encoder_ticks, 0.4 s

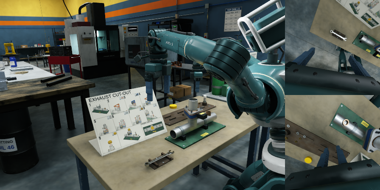R joints 114 49 -104 106 -73 90 27, 436 -211 204, -1 1 -100, -48 88 1, 25. L joints -5 121 26 106 126 -98 27, 352 370 336, 0 0 -100, 0 -100 0, 110. Torso joints 377. Base. Camera -58 1002 554, 59 -76 -28, -80 -60 -4
3347,2602,862,3255,1217,3069,2354,25,1996,3426,2341,3251,3478,928,2356,110,377,0,0,2048

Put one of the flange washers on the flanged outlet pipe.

3305,2702,829,3185,1150,3055,2276,25,1996,3427,2341,3251,3478,927,2355,110,377,0,0,2048
